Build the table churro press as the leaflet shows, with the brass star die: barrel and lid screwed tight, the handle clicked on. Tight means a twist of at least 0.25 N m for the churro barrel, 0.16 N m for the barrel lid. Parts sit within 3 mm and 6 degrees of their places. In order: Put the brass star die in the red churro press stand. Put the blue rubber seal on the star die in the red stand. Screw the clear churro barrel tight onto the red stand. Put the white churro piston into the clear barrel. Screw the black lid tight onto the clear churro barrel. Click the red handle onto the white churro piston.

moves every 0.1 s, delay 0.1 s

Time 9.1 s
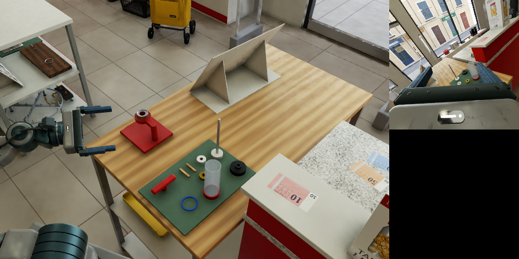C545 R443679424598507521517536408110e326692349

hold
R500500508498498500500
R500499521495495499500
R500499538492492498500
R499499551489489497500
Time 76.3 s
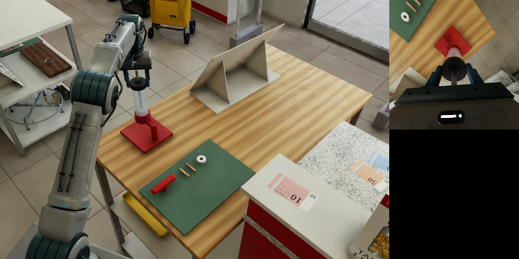C545 R450702501500600500400500505058e439638413

R498501500500561501500
R498501500500561501500
R498501500500561501500
R498501500500561501500
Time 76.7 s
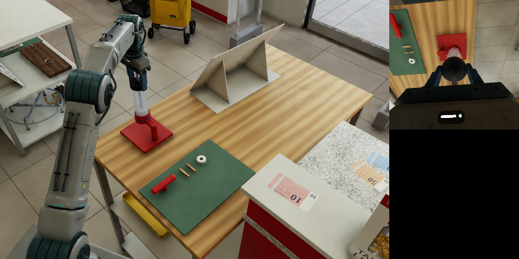C545 R450703501501600500438500579058e435638414

R498501500501561501500
R498501500501561501500
R499501500501561501500
R499501500501561501500
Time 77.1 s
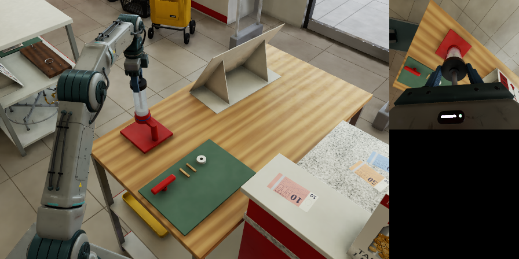C545 R450703501500600499519501598058e431638415

R499501500501562501500
R499501500501562500500
R499501500500560500500
R499501500500551500500
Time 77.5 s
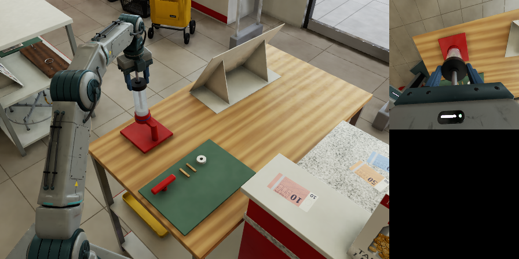C545 R450703501500600500587500549058e427639416

R499501500500541500500
R498501500500527500500
R498501500500514500515
R498501500500505500500
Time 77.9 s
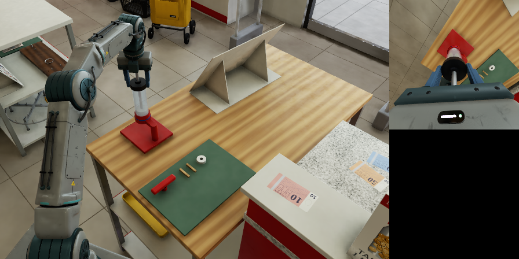C545 R450703501500600500600500492058e424639417

hold
hold
hold
hold
R501500500500485500500
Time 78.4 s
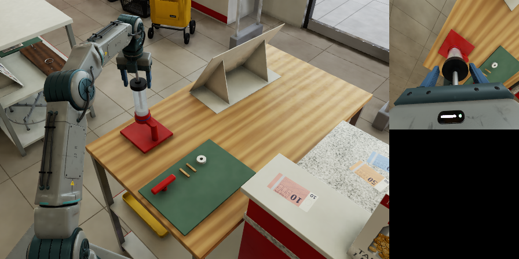C545 R449703501500600500599500487073e424639417

R502500500500468500500
R502500499500452500500
R501499499500443500500
R499499499500438500500
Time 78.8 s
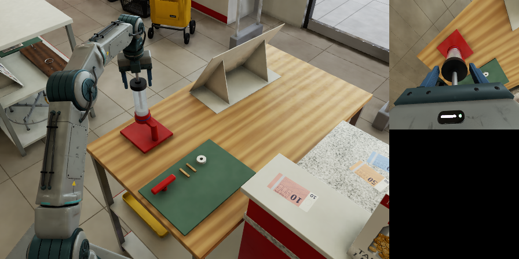C545 R450703501500600500597500526073e426639417

R499500500500437500500
R500501500500437500500
R500500500500437500500
R500500499500437500500
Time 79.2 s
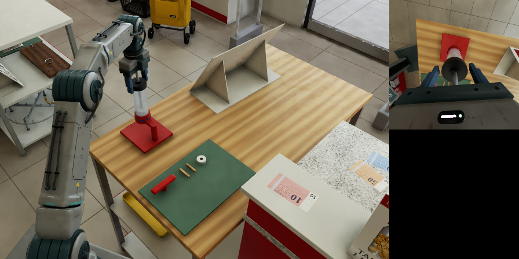C545 R449703501500600500542500591073e429638415

R500500499500437500500
R500500499500437500500
R500499500500437500500
R501499500500437500500
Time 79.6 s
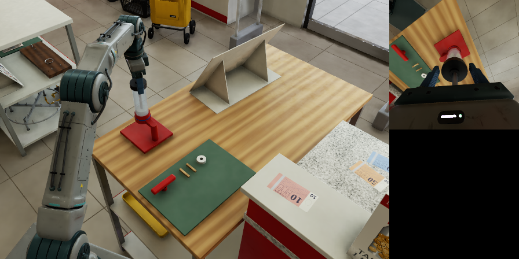C545 R449703501500600500456500590073e434638414

R501500500500437500500
R501500500500437500500
R500500500500437500500e514501497
R500500500500437500500
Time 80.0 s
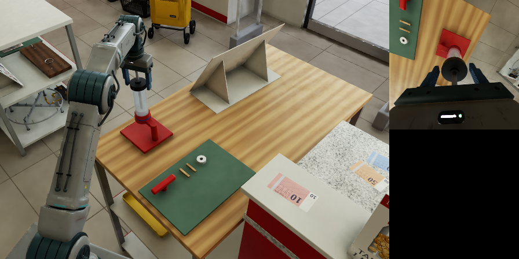C545 R450703501500600500403500523073e438638414

R501501499500437500500
R501501500500437500500
R500500500501437500500
R500499500501437500500
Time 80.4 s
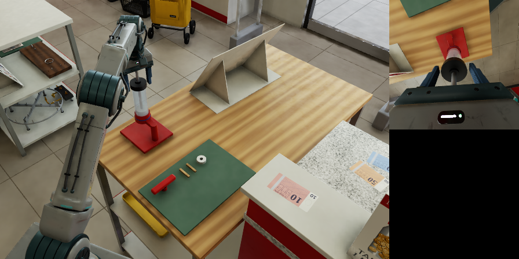C545 R450703501499600500420499439073e443639413

R501499500500437499500
R500500501500436499500
R499501501500436500500
R500500500500437500500
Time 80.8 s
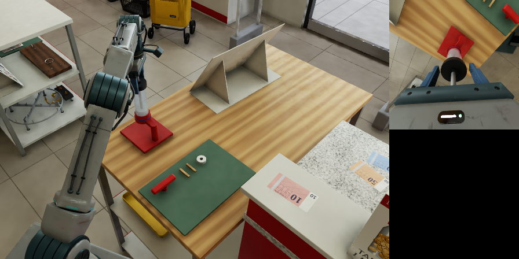C545 R450703501500600500497500400073e447640413

R500499500500437500500
R499500500500437500500
R500501500500439500500
R500500500501447500500
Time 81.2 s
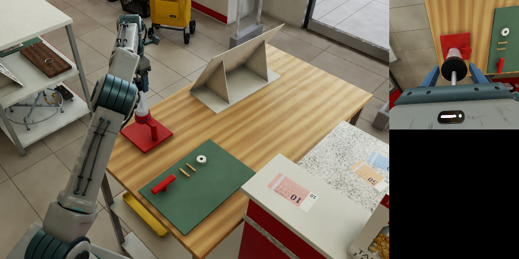C545 R449703501500600499576500435073e451642413

R500500500501458500500
R499500500500473500500e506505500
R500500500500486500460
R500500500500495500460
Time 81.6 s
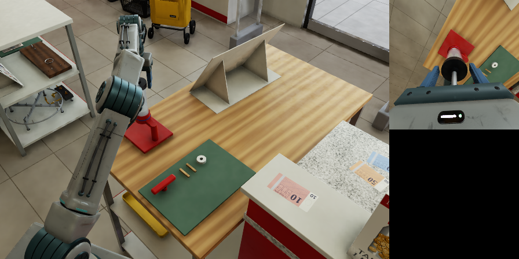C545 R449703501500600500599500490073e453644413

R500500500500499500460
R500499500500500500490
R500499500500500500490
R500500500500500500490
hold
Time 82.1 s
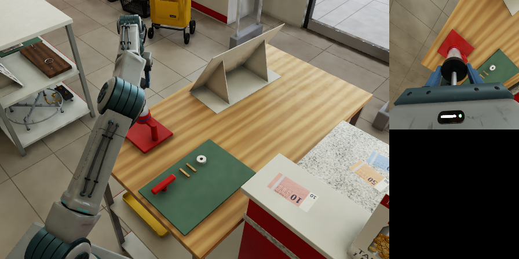C545 R449703501500600500600500495058e454645413

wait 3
R500500500500515500500
R500500500500532500500
R500500500500548500500
R500500499500557500500
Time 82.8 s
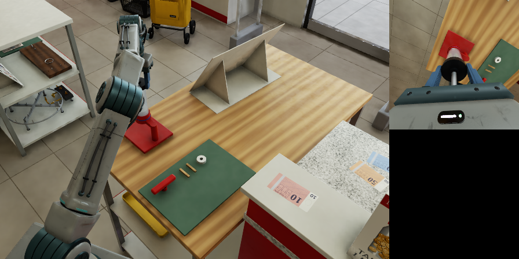C545 R449703501500600500594500467058e453644413

R500500499500562500500
R500500499500562501500
R500500499500562501500
R500500499500563501500
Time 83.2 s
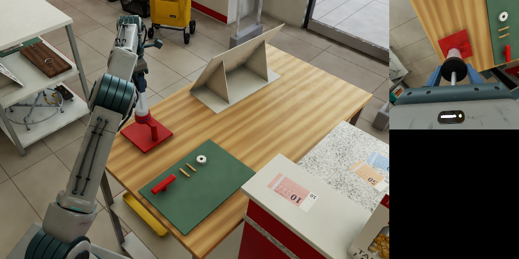C545 R450703501500600500537500407058e449641413

R500500499500563501500
R500500499500563501500
R500499499500562500500
R500499499500562500500
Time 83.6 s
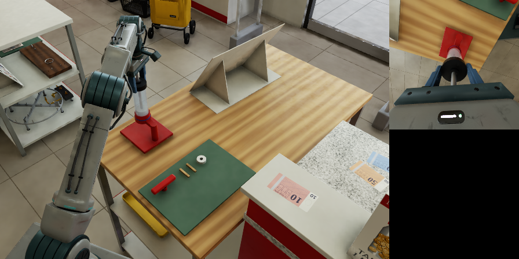C545 R450703501500600500451500413058e445639413

R500499499500563501500
R499499499500563501500
R499499499500563501500
R499499499500562501500
